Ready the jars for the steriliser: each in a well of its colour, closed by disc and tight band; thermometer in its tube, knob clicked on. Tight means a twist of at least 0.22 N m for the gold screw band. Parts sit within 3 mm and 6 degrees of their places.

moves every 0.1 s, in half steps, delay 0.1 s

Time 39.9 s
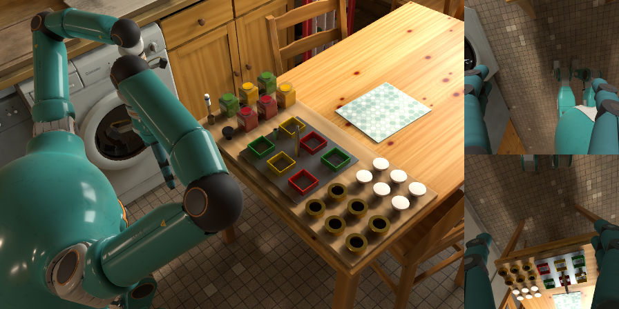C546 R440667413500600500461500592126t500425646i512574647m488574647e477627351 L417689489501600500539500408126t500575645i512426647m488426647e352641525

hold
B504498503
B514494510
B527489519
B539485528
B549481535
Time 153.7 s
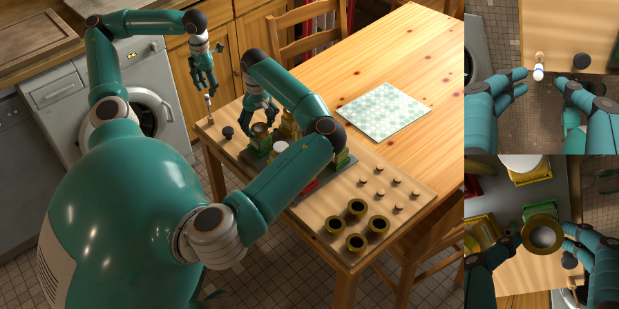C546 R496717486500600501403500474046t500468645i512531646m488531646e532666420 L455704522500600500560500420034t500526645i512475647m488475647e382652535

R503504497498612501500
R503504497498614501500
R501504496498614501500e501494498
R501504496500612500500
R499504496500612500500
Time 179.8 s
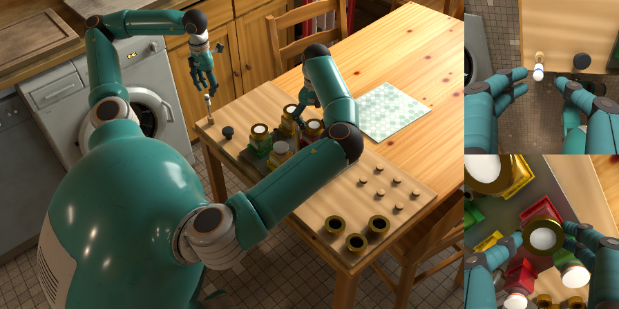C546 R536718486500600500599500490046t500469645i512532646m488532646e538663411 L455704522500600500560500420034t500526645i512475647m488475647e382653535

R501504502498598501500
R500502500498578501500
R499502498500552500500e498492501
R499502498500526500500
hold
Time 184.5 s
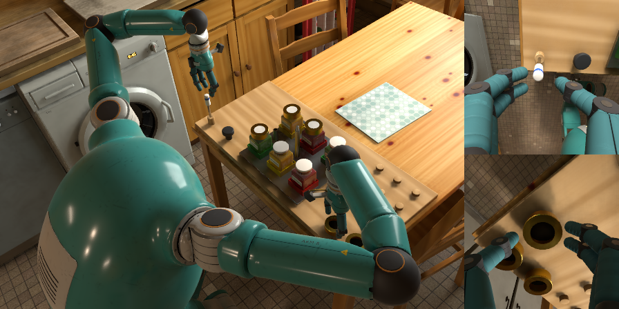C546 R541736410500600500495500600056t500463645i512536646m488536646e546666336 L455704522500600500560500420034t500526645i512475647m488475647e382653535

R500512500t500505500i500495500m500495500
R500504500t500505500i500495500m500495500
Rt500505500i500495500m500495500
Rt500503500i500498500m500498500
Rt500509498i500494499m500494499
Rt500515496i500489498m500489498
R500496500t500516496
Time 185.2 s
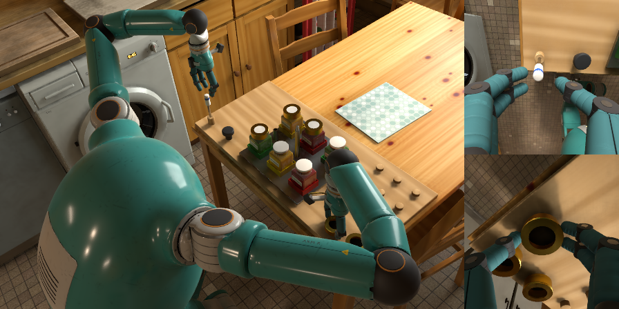C546 R541737410500600500495500600047t500467645i512532647m488532647e546667337 L455704522500600500560500420034t500526645i512475647m488475647e382653535

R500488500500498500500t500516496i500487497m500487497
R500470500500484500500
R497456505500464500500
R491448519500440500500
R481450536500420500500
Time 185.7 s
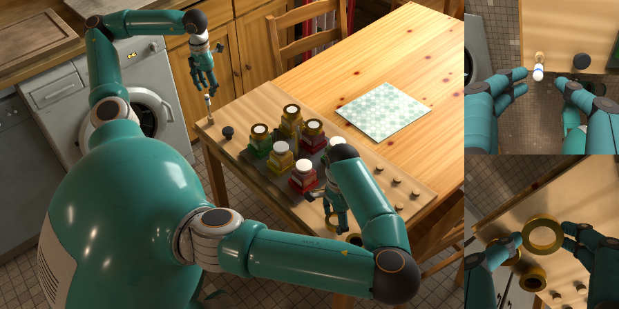C546 R540730411500600500477500597046t500468645i512531646m488531646e546665337 L455704522500600500560500420034t500526645i512475647m488475647e382653535

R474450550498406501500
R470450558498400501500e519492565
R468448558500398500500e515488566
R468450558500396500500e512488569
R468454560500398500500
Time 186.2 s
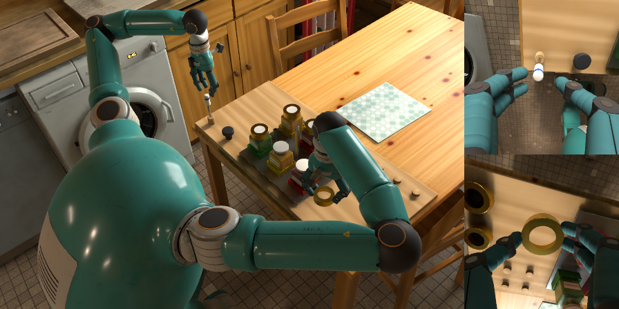C546 R533718423500600500414500551046t500468645i512531646m488531646e550663351 L455704522500600500560500420034t500526645i512475647m488475647e383653535

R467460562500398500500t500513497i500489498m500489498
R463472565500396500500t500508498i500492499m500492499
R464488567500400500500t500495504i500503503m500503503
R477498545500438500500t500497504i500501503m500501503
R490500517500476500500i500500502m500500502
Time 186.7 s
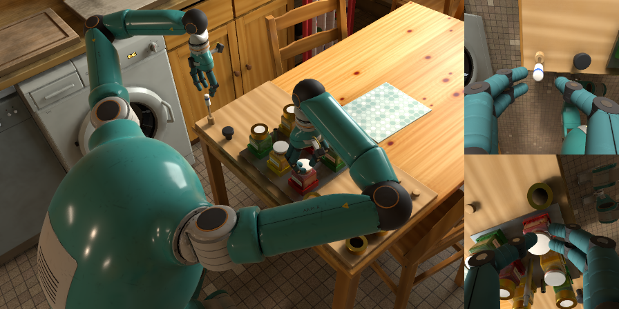C546 R523709442500600500411500454018t500483643i512518645m488518645e551664375 L455704522500600500560500420034t500526645i512475647m488475647e383653535

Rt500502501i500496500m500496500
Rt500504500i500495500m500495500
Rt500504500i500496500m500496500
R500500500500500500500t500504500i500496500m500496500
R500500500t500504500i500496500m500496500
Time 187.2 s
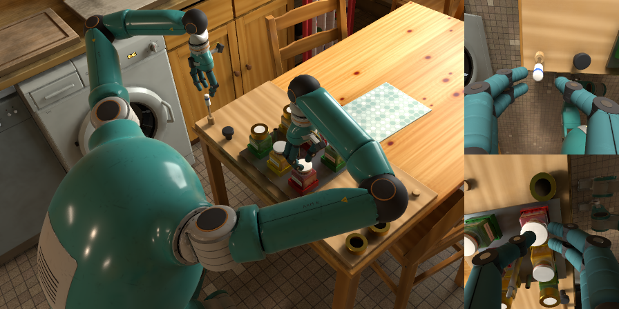C546 R523709443500600500413500451012t500485645i512514646m488514646e551664375 L455704522500600500560500420034t500526645i512475647m488475647e382653535

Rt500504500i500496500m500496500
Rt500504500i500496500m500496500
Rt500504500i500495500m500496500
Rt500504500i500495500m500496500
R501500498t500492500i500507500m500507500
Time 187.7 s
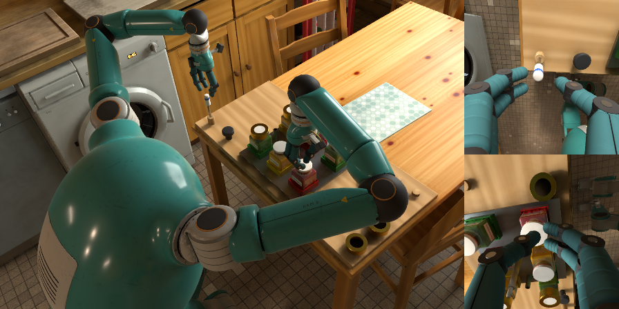C546 R523709443500600500413500451000t500491645i512509646m488509646e551664375 L455704522500600500560500420034t500526645i512475647m488475647e382653535

R507500488502498501500t500482500i500517500m500516500
R514502476503496503500t500475500i500523500m500524500
R519504468505496505500t500474500i500527500m500526500
R517508469505494505500m500519500
R517514469505494505500
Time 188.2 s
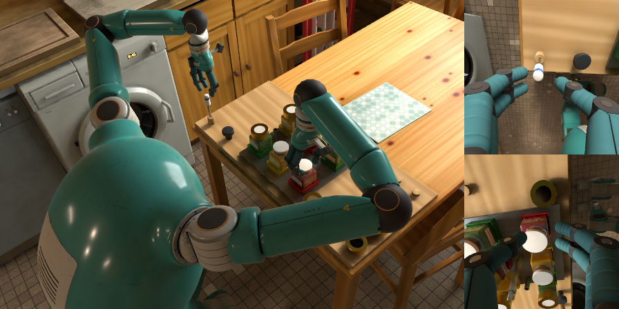C546 R526710437498600503414500449051t500465645i512533647m488533647e552666366 L455704522500600500560500420034t500526645i512475647m488475647e382653535

R515518471508494506500
R514524476508494506500
R511530480505494505500
R508534483505494505500
R507536486506494507500
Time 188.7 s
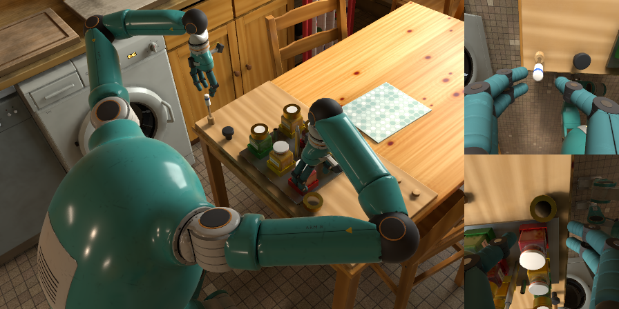C546 R529716431493599508417499444064t500459645i512540646m488540647e551669353 L455704522500600500560500420034t500526645i512475647m488475647e382653535

R506540490505494505500
R503540495505496503500
R499538498
R498534501e499506498
R496530501
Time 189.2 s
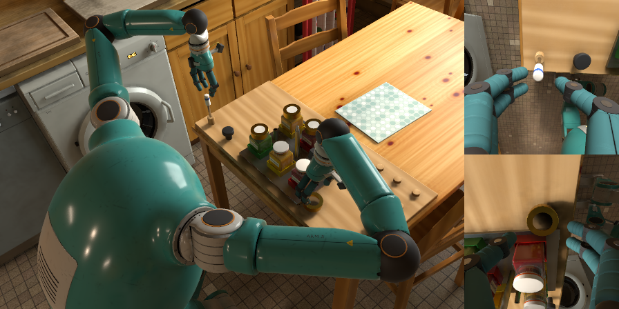C546 R530726429489599512420498441064t500459645i512540646m488540646e551673349 L455704522500600500560500420034t500526645i512475647m488475647e382653535

R499522502
hold
R500504500
R500500500
hold
R501504502t500505500i500495500m500495500
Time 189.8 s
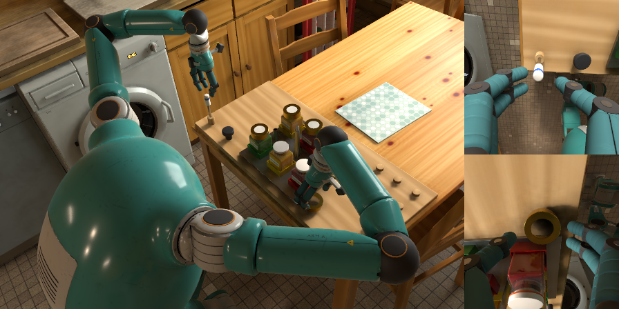C546 R530730429489599512420498441064t500459645i512540646m488540646e551674349 L455704522500600500560500420034t500526645i512475647m488475647e382652535

R501518502
R499530502t500505500i500495500m500495500
R497528503t500505500i500495500m500495500
R497520503t500505500i500495500m500495500
R498512501t500505500i500495500m500495500
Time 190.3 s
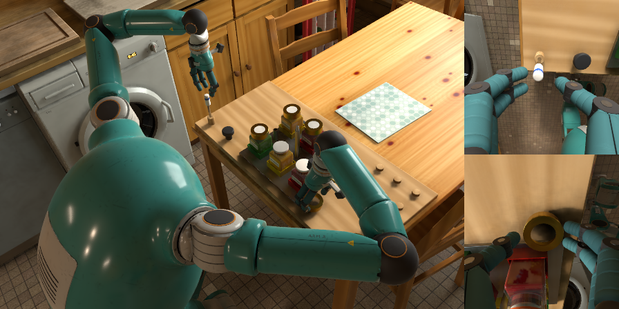C546 R529735430489599512420498441052t500465645i512534646m488534647e551677350 L455704522500600500560500420034t500526645i512475647m488475647e382652535

R500504500t500501500i500495500m500495500
Rt500504500i500497500m500497500
Rt500510498i500493499m500493499
Rt500516496i500489498m500489498
R500500500t500516496
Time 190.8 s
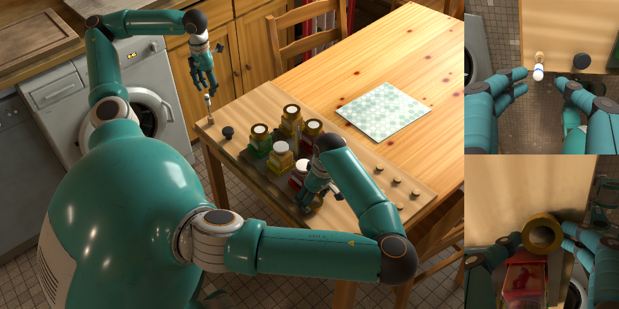C546 R529736430489599512420498441047t500468645i512532647m488532647e551677350 L455704522500600500560500420034t500526645i512475647m488475647e382652535

R502496499t500516496i500487497m500487497
R502488499497500497500
R501476498492500492500
R499464498487500489500
R500452500484500486500
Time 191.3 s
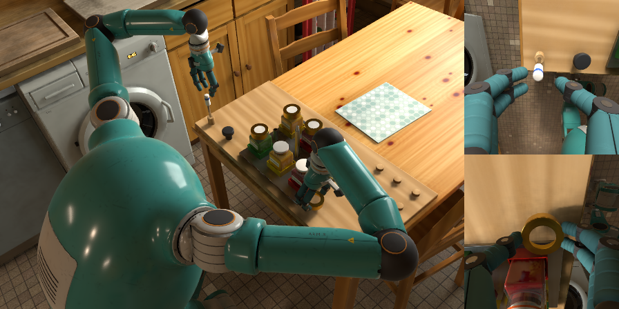C546 R530732430494600507420499441046t500468645i512532646m488531647e552675353 L455704522500600500560500420034t500526645i512475647m488475647e382652535

R501444502486500487500
R500440500492500492500
R498438501498496499500
R497436505498480501500
R492442519500464500500e499472527 Le500502500
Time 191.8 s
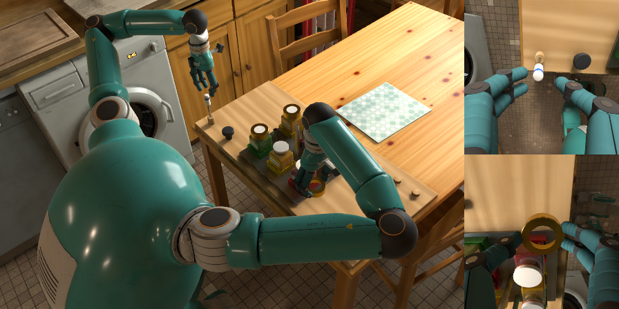C546 R530715430500600500423500436046t500468645i512532646m488531647e552668360 L455704522500600500560500420034t500526645i512475647m488475647e383652535

R476458543500452500500
R462474568500442500500
R452484587500432500500
R449490596500428500500
R447492599500428500500e475482610
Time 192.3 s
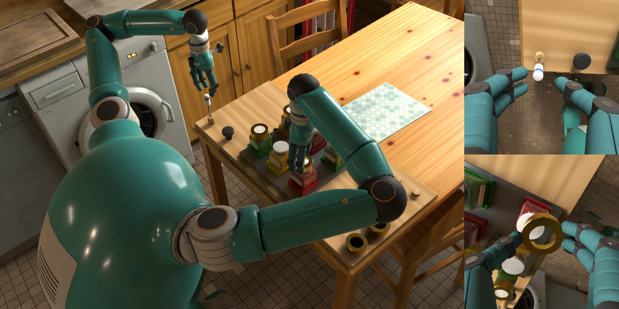C546 R520708449500600500469500405046t500468645i512532646m488531647e551667383 L455704522500600500560500420034t500526645i512475647m488475647e383653535

R448492592500430500500e470472597
R456494578502440499500e469484580
R468504560502452499500e474500560
R484518533502464499500
R493526512502476499500
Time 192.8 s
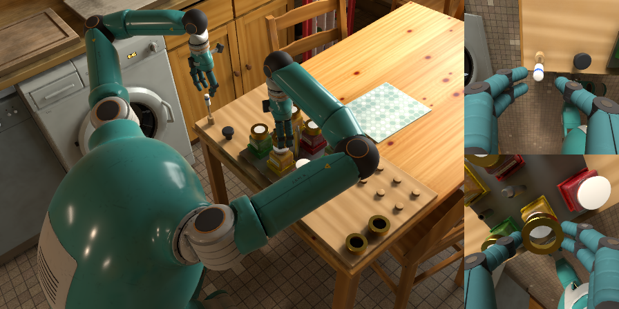C546 R510708467500600499519499402046t500468645i512532646m488531647e544664402 L455704522500600500560500420034t500526645i512475647m488475647e383653535

R499518502501488502500
hold
R500500500502500499500
R499500498
hold
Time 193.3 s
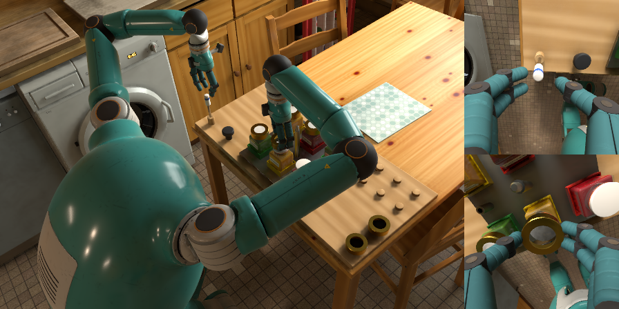C546 R510711467500600500525500403046t500468645i512532646m488531647e544666402 L455704522500600500560500420034t500526645i512475647m488475647e382653535

R500502500
R502508499
R501516498498500501500
R501522498
R500524500
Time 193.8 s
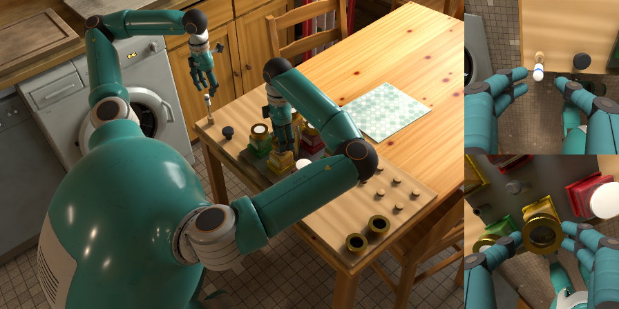C546 R510714467500600500525500403046t500468645i512532646m488531647e544668402 L455704522500600500560500420034t500526645i512475647m488475647e382653535

R500520500
R500514500500508500500
R500506500500528500500
R502506499500554500500
R502506499500582500500e502492493
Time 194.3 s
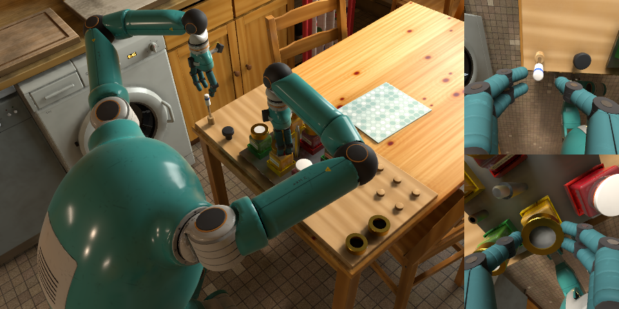C546 R510716467500600500504500400046t500468645i512531646m488531646e544669402 L455704522500600500560500420034t500526645i512475647m488475647e382653535

R502506499500602500500
R504504499500612500500
R504504499500614500500
R504506499500612500500e501490496
R503504497499614498500
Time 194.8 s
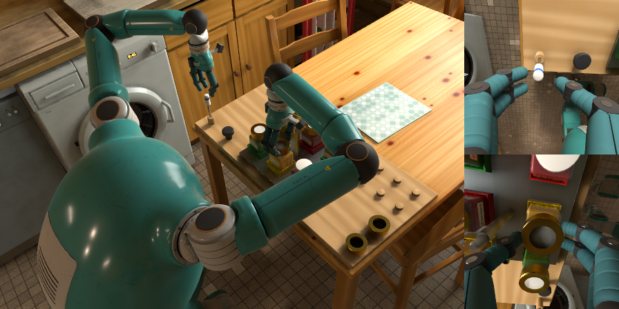C546 R510717467499600500419500441046t500468645i512532646m488531646e545667401 L455704522500600500560500420034t500526645i512475647m488475647e383653535

R503504497499614498500
R503504497500614500500e501492496
R501504498500614500500
R501504496500614500500
R501504496498612501500e501488496
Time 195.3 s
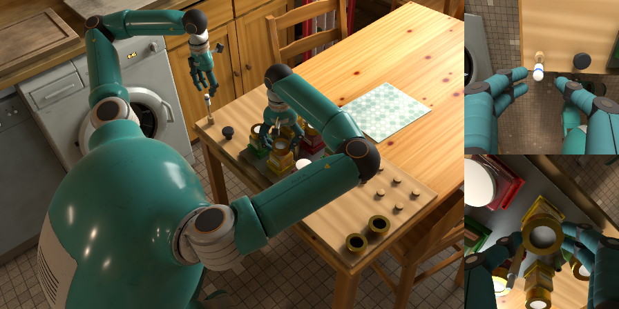C546 R510717466500600501408500539046t500468645i512532646m488531646e545665400 L455704522500600500560500420034t500526645i512475647m488475647e383653535

R501504496498612501500
R501504496498614499500
R499504496498614499500e498486499
R499504496498612501500
R499504496500612500500
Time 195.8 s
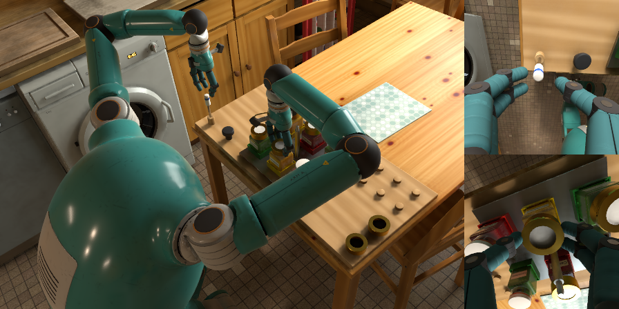C546 R510717466500600500486500599046t500468645i512532646m488532646e544661400 L455704522500600500560500420034t500526645i512475647m488475647e383653535

R499504496498614499500e498486499
R498504499498614501500
R498504499498612501500
R498504499498612501500e496486501
R498504499498614501500
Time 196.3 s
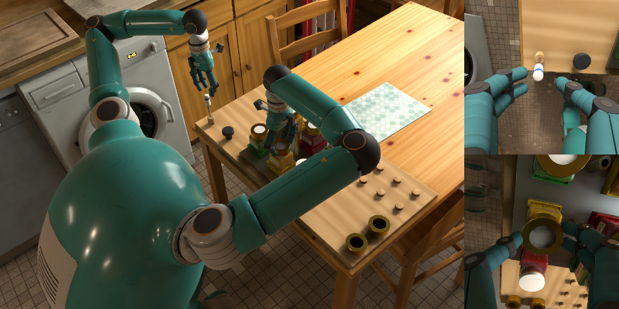C546 R510717466500600500578500562046t500468645i512532646m488532646e543657400 L455704522500600500560500420034t500526645i512475647m488475647e382653535

R498504499498614501500e496482499
R498504501500612500500
R498504501500612500500
R500504500499612502500e496486499
R500504500499608502500
